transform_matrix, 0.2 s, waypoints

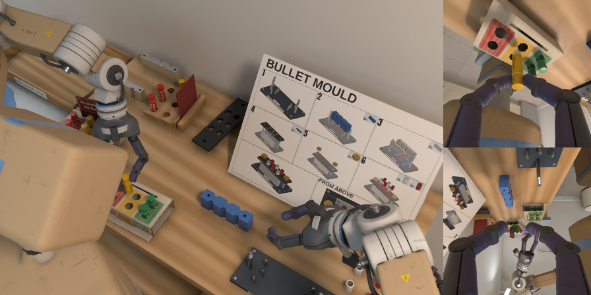R 380 -141 174, -6 74 -67, -100 -7 0, 24, tips 0 -21 146, 0 20 147. L 270 194 117, -24 -31 -92, 79 -61 0, 11, tips 0 15 145, 0 -13 146. Base. Camera -34 -427 1009, 44 46 -77, 70 -71 -3
right matrix: 0.048 -0.997 -0.056 0.380 -0.673 -0.074 0.736 -0.141 -0.738 0.002 -0.675 0.174; gripper: 0.024; thumb: 0.000 -0.021 0.146; index: 0.000 0.020 0.147
left matrix: 0.562 0.790 -0.244 0.270 0.726 -0.613 -0.313 0.194 -0.397 -0.001 -0.918 0.117; gripper: 0.011; thumb: 0.000 0.015 0.145; index: 0.000 -0.013 0.146
base: 0.000 0.000 0.000

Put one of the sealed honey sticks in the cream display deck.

left matrix: 0.651 0.704 -0.285 0.255 0.643 -0.711 -0.286 0.183 -0.404 0.003 -0.915 0.112; gripper: 0.000; thumb: 0.000 0.005 0.143; index: 0.000 0.001 0.140
